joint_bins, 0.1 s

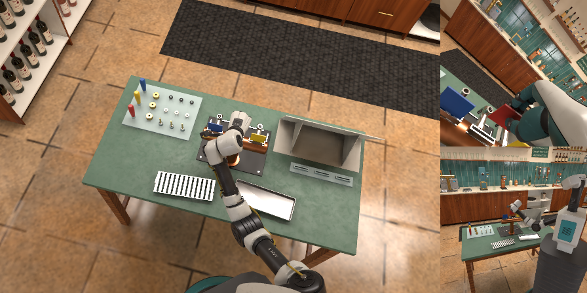R joints 46 -3 76 -40 -77 30, 649 -317 324, 19 -30 -94, 75 -58 33, 0, tips 15 39 123, 23 53 125, 6 53 125, -10 42 56, -22 42 51. Torso joints 437. Base. Camera 63 122 1552, 38 -24 -89, -43 -90 6

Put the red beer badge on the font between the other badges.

125 127 127 126 132 131 2 128 128 128 128 128 128 128 128 128 128 128 128 128 128 128 128 128 128 128
